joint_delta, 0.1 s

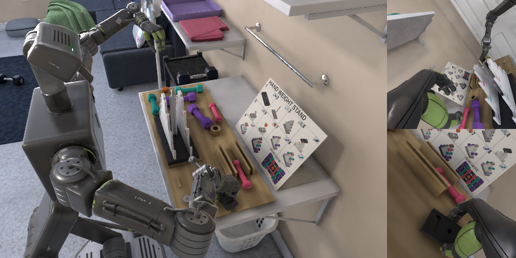R joints 85 43 -113 108 37 -49 75, 497 -139 43, 0 0 -100, 96 28 0, 46, tips 15 15 124, 24 76 126, 6 76 125, -10 42 57, -22 41 52. L joints 117 85 -101 60 149 -96 -76, 399 508 359, 21 -42 -88, -40 79 -47, 42, tips 15 -18 124, 24 -75 125, 6 -75 125, -10 -40 66, -21 -39 60. Torso joints 453. Base. Camera 196 -733 953, 22 72 -66, 96 -29 -1

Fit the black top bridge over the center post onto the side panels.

R544498509528554481469484t505545484i498477494m499478492r500501499l500501500 L497502497502502503495499t500500500i500500500m500500500r500500499l500500499 T504 B500500500
